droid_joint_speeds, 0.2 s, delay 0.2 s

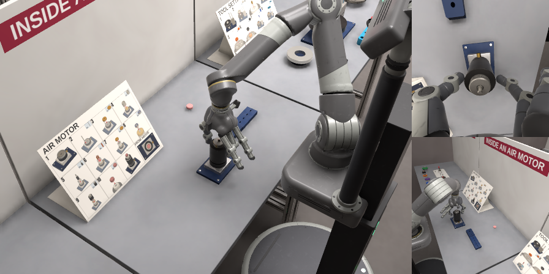R joints 52 43 88 131 -71 70 -123, 416 134 117, 0 1 -100, -99 14 0, 71, tips 0 -48 175, 30 124 157, 0 46 177, -30 124 157. Torso joints 750. Base. Camera -190 1100 1311, 40 -58 -71, -82 -57 1

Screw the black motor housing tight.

[0.00, 0.00, 0.00, 0.00, 0.00, 0.00, 0.00, 0.57, 0.000, 0.022, -0.029, 0.000, 0.000, 0.000, 0.000, -0.017, -0.031, 0.000, 0.000, 0.000, 0.000, 0.000, 0.000, 0.00]
